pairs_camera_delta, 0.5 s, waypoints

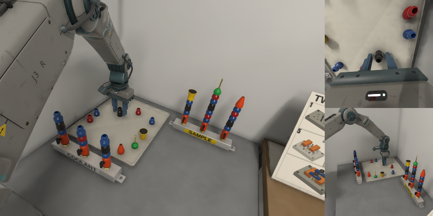R -186 12 754, -13 79 59, -90 -35 26, 38. Base. Camera 1335, 14 -79 -60

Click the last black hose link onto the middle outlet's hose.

position x=-2 y=+8 z=+6 rotation rx=+0.1 ry=+0.0 rz=+0.0 | base forward=+0 left=+0 turn_left=+0.0
